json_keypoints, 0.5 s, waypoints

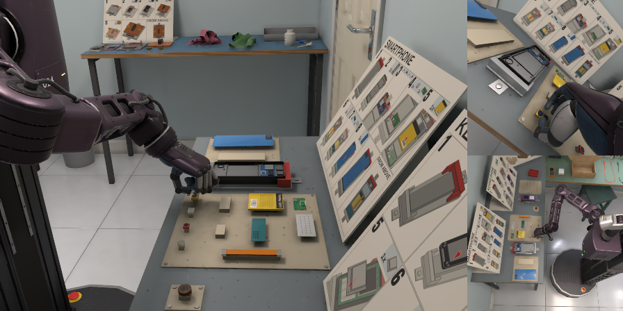R 430 -113 817, 0 0 -100, 100 5 0, 8, tips 14 25 90, 15 54 91, 5 37 62, -9 34 55, -18 33 50. Base. Camera 610 -838 1234, -13 90 -41, 99 12 -4
{"arm": {"points": [429.7, -113.5, 936.6, 416.2, -114.1, 816.6, 444.1, -112.6, 816.7], "thumb": [14.3, 24.9, 90.4], "index": [14.6, 54.3, 91.4], "middle": [5.1, 36.6, 61.9], "ring": [-8.7, 34.1, 55.1], "little": [-17.8, 32.9, 49.8]}, "base": [0.0, 0.0, 0.000]}

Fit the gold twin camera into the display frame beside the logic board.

{"arm": {"points": [430.0, -113.3, 931.4, 419.3, -113.1, 811.3, 441.3, -111.9, 811.4], "thumb": [14.3, 28.9, 90.4], "index": [14.6, 49.3, 91.3], "middle": [5.1, 37.0, 61.4], "little": [-18.2, 33.2, 48.2]}, "base": [0.0, 0.2, 0.000]}
